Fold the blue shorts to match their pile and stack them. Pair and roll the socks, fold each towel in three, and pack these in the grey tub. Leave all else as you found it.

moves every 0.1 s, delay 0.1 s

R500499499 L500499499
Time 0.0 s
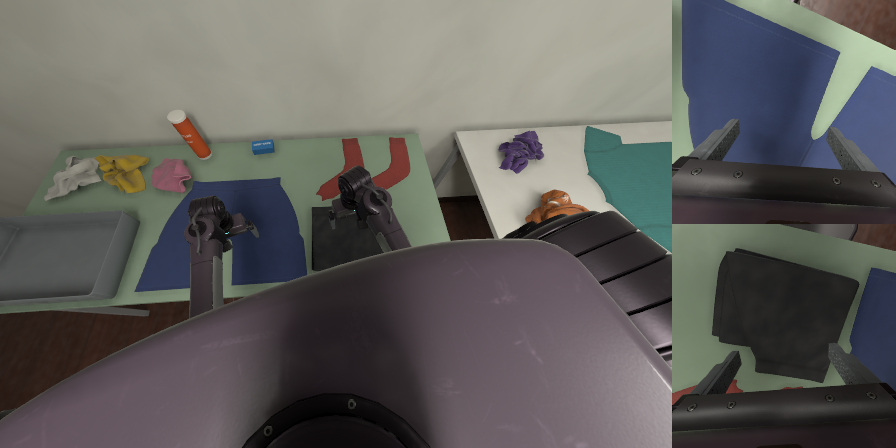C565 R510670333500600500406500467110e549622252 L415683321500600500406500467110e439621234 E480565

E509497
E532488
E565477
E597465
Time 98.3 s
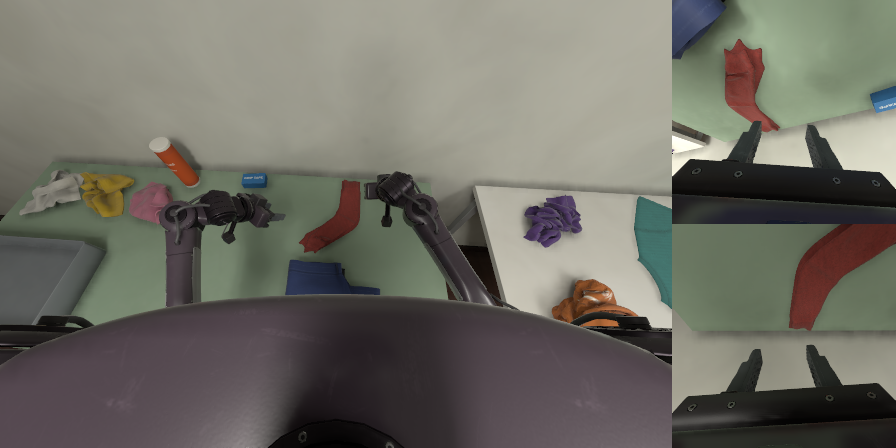C562 R532654363496582557400500494055e575617251 L450656344537581545423500563055e428620241 E500562

R501483499e500480501 L500484499e500480501
R500489499e501482502 L500489499e500483500
hold
hold
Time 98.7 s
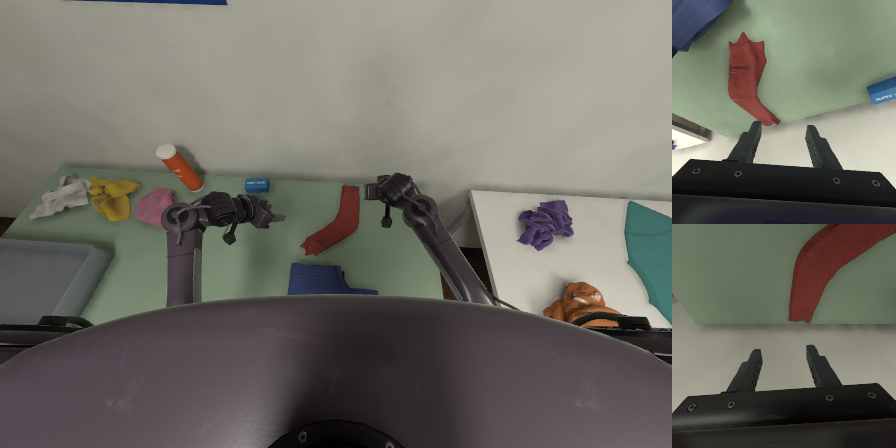C562 R532656363496582557400500494055e576618251 L450658344537582545423500564055e428621240 E500562

hold
L501498500500500500500
hold
B500500502
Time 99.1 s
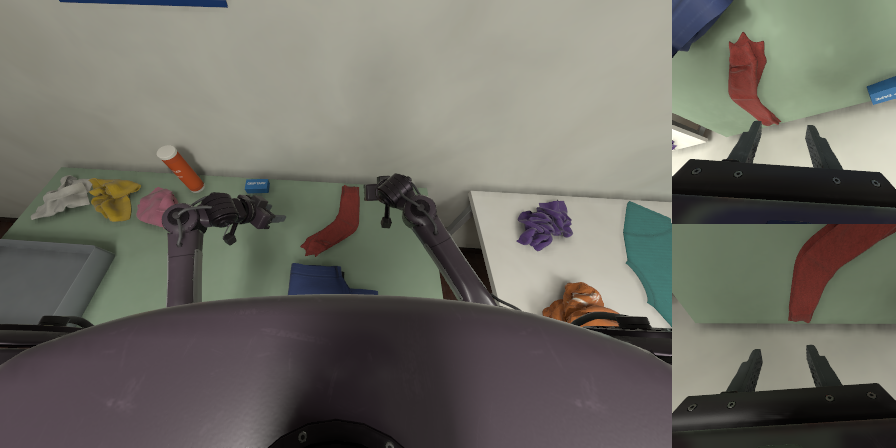C562 R532656363496582557400500494055e576618251 L450658344537582544423500564055e428621241 E500562

L500499498 B500500512
B501501528
B501502544
R499499499 B501502556
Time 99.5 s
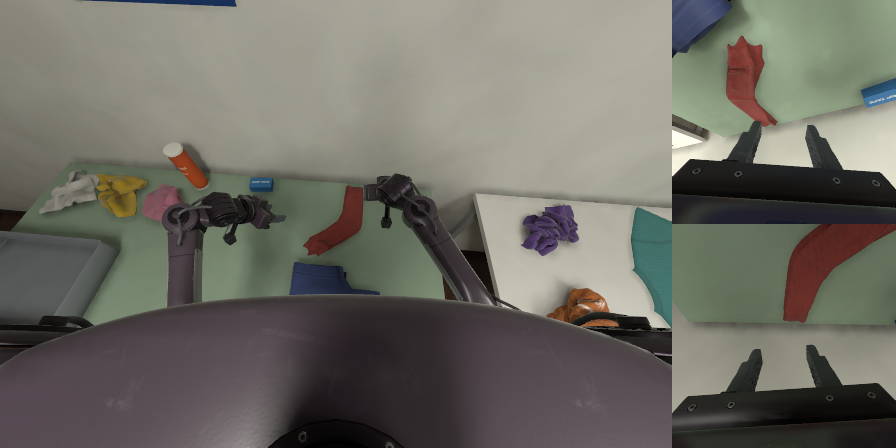C562 R532656363496582557400499494055e574618253 L450658344537582544423500564055e427621239 E500562

B501502564
B501502568
B501502568
B501502564
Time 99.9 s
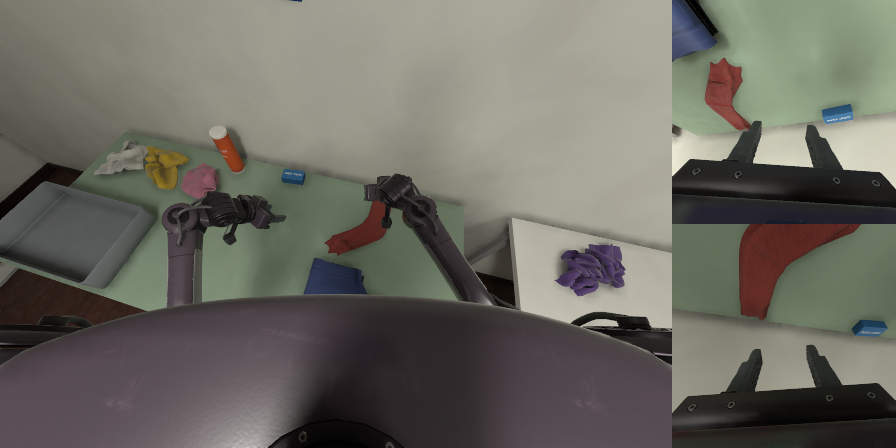C562 R532656363496582557400500494055e575618253 L450658344537582544423500564055e427621238 E500562

B501502556
B500501544
B500501530
B500500513
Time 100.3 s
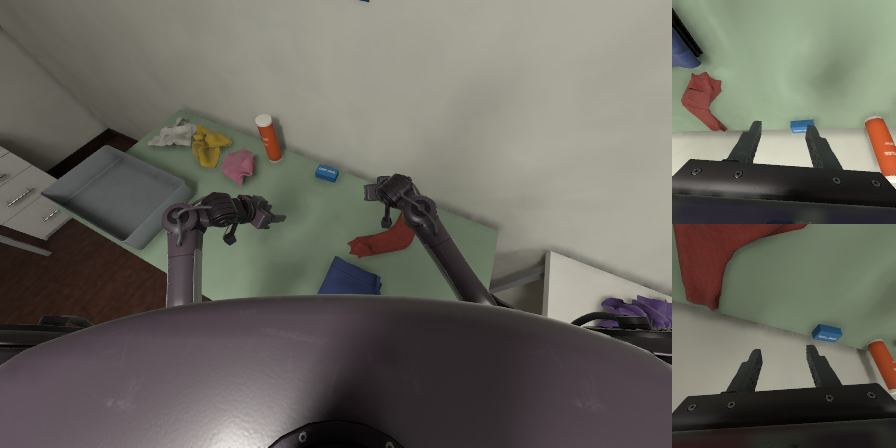C562 R533655363496582557400500494055e576618252 L450658344537582544423501564055e428621240 E500562

hold
hold
hold
hold
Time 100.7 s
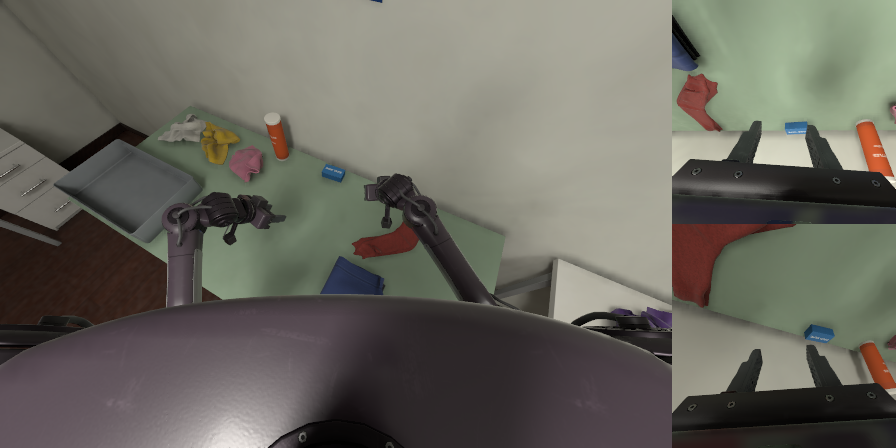C562 R532655363496582557400500494055e576618251 L450658344537582544423500564055e428621241 E500562

hold
R498507493497500500511 L495500495498497501500
R496516487494501500500 L490501490497493501500
R495524481490502500500 L486502485495489502500
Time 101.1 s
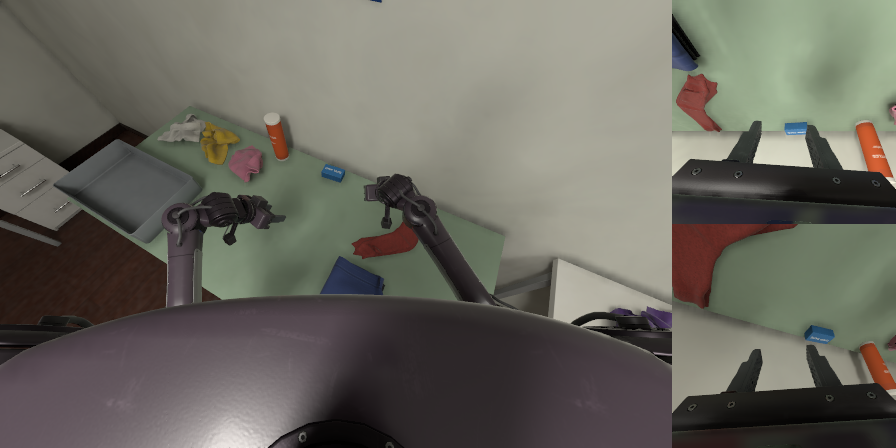C562 R532658361496584555400499494055e574619250 L449658343535583544421501561055e428621239 E500562

R494529477488502499500 L483503482493486503500
R493532475487502499500 L481503482493485503500
R493532475487502500500 L480504481493485502500
R493532476486502500500 L480503481493486502500
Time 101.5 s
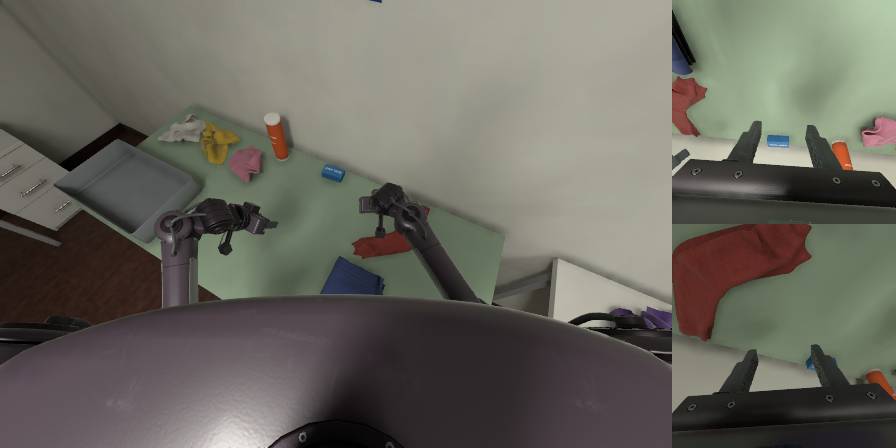C562 R529671352498592539400499497066e568621249 L441660336523588542410503543055e429621234 E500562

R493532476486502500500 L480503481492486503500
R492532476487501500500 L481504482492485503500
R493532476487501500500 L482503484493485503500e490498501
R495528478489502499500 L484502486494488503500e453489501
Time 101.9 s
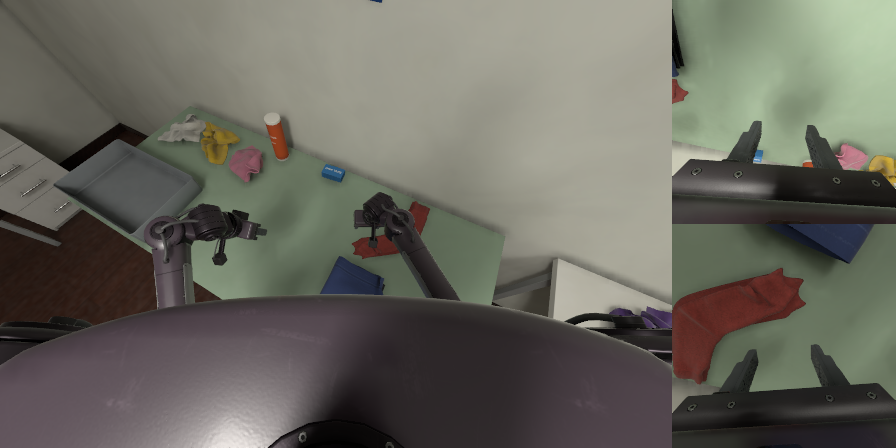C562 R526686341499598519400499499066e560622249 L432662328511593535402503521055e429621232 E500562

R495523481490502499500 L485502486494490502500e432479502
R494520483491501500500 L486503485494490501500e441477505
R496518486493501500500 L489503487495491501500e458480506
R498514489494501500500 L493502490497493501500e471484506
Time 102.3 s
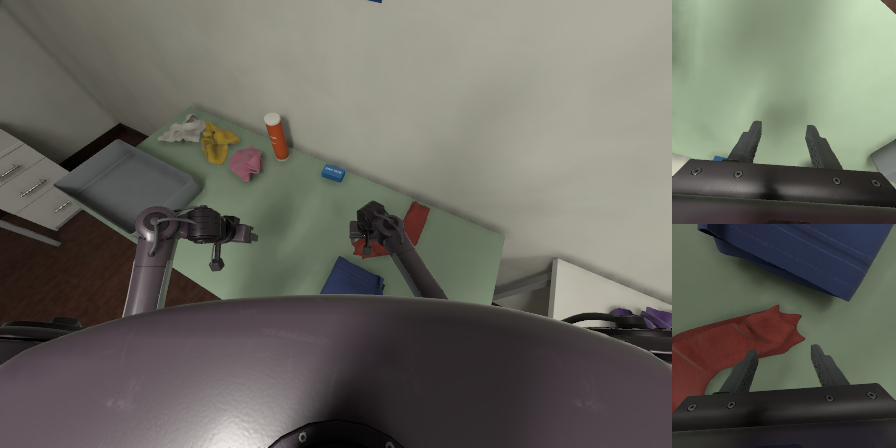C562 R523696334500600504400500502066e557622250 L426663323502596528400501505055e405612233 E500562

R500507494 L497500494e486490504
L500499498499499500500
hold
L501499499
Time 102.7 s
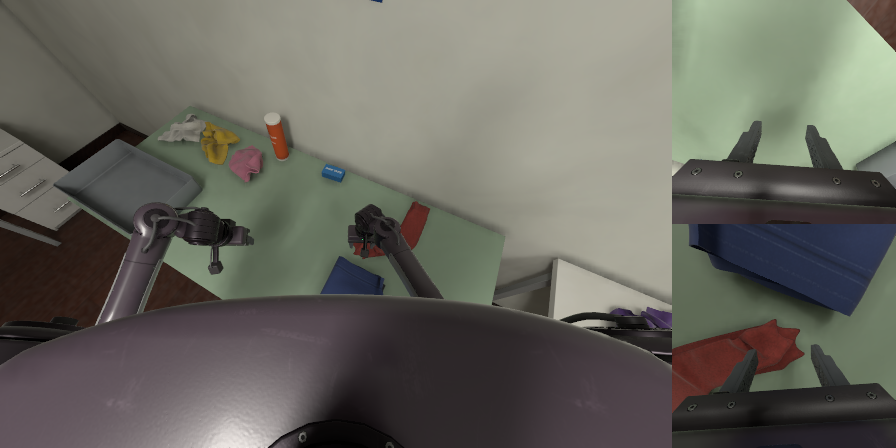C562 R523699332500600500400500503066e555622251 L424663321500597526400500500055e401610234 E500562

hold
R501499499
hold
R502499499 L502499498
R502499499
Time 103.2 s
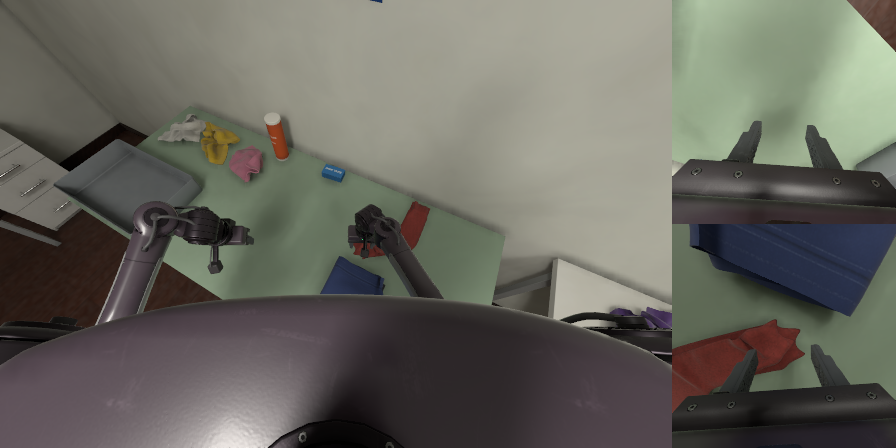C562 R523699332500600500400500503066e556622250 L424663321500597526400500500055e401610234 E500562

hold
hold
R501501499
R501505500500498499500
R502511500500496498500
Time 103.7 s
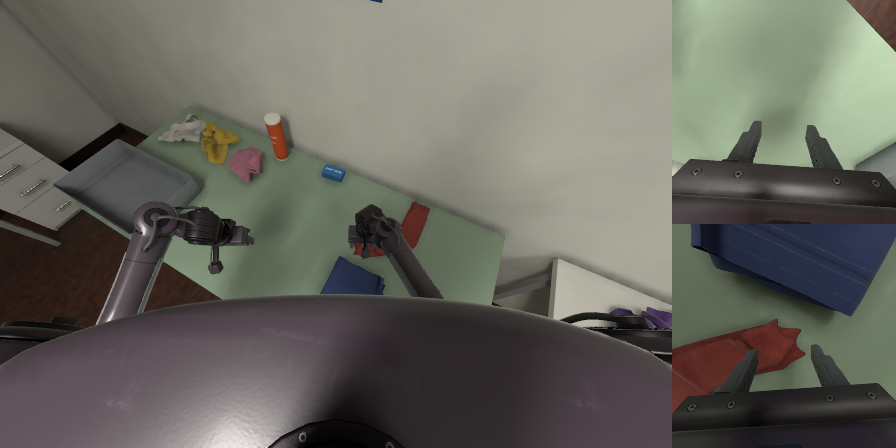C562 R523700332500600500400500502066e556622251 L424663321500597526400500500055e401610234 E500562

R503518501500494498500
R504522501500493497500
R503519501500494498500
R503512500500495499500
